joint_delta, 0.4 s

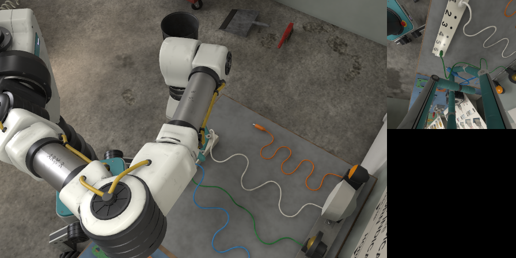R joints 126 54 -113 120 -80 101 -64, 400 -262 141, -6 -31 -95, 60 -77 21, 39, tips 0 53 154, 9 5 198, -12 8 199. Torso joints 265. Base. Camera 368 -678 935, 7 54 -84, 98 -20 -5

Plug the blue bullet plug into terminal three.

R505234454538408509801485t500500501i488499496m511498497 T499 B500500500
